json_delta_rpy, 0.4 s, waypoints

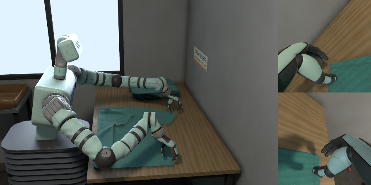R 602 -271 43, 0 0 -100, 82 -57 0, 38, tips 13 14 104, 17 65 105, 4 65 106. L 733 233 43, 0 0 -100, -100 0 0, 38, tips 12 -14 105, 18 -65 106, 3 -65 105. Base. Camera 352 -1413 856, 9 92 -38, 100 -10 0

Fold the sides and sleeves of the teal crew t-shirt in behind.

{"right": {"position": {"x": -0.8, "y": 1.4, "z": -5.3}, "thumb": {"thumb_x": 0.1, "thumb_y": -0.2, "thumb_z": 0.0}, "middle": {"middle_x": 0.0, "middle_y": -0.2, "middle_z": -0.1}}, "left": {"position": {"x": -1.0, "y": -0.8, "z": -4.5}, "rotation": {"roll": 0.0, "pitch": -0.1, "yaw": 0.0}, "grip": 0.47, "thumb": {"thumb_x": 0.2, "thumb_y": -0.2, "thumb_z": 0.0}, "middle": {"middle_x": 0.0, "middle_y": -0.4, "middle_z": 0.0}}}
